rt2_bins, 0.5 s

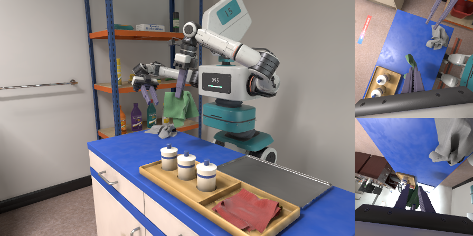R 459 -114 183, 22 81 -54, -97 15 -17, 30. L 461 95 242, 11 -20 -97, -87 -48 0, 2. Base. Camera 1114 934 404, -59 -77 -24, -79 61 -1

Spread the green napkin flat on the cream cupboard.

0 120 163 135 189 137 140 204 113 134 143 129 128 65 254 128 128 128
